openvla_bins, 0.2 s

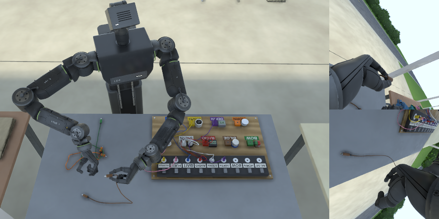R -355 298 1284, -30 93 -21, 83 36 43, 17, tips 14 17 91, 14 58 92, 5 36 62, -8 34 55, -18 33 50. L -222 283 1205, -99 2 -10, -6 -92 39, 4, tips 12 -26 104, 14 -46 105, 6 -38 53, -9 -36 47, -18 -35 43. Base. Camera 1436, 3 -61 -79

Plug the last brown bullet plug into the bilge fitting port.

124 137 140 133 177 139 44 128 130 128 128 128 128 128 128 128 128 128 128 128 128 128 128 128 128 128 128 128 0 128 128 128 128 128 128 128 128 128 128 128 128 128 128 128 128 128 128
